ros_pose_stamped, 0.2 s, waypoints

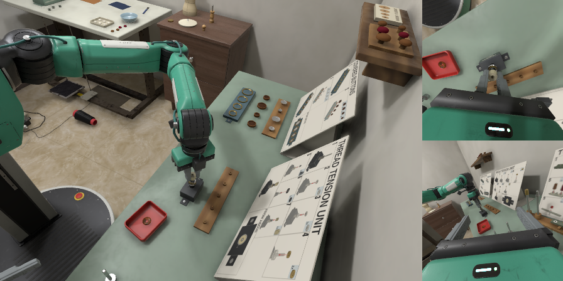R 551 -38 207, 30 95 -7, 94 -30 -17, 110. L 529 378 93, 0 0 -100, 40 91 0, 20. Camera 795 40 695, -37 59 -72, 79 60 8
right_pose: {position: {x: 0.5514, y: -0.0382, z: 0.2069}, orientation: {x: -0.624, y: -0.383, z: -0.512, w: 0.449}}
right_gripper: {position: 0.1100}
left_pose: {position: {x: 0.5286, y: 0.3784, z: 0.0928}, orientation: {x: -0.207, y: -0.978, z: 0.001, w: 0.000}}
left_gripper: {position: 0.0196}

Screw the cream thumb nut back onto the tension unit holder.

left_pose: {position: {x: 0.5286, y: 0.3778, z: 0.0917}, orientation: {x: 0.006, y: -1.000, z: 0.001, w: 0.001}}
left_gripper: {position: 0.0296}
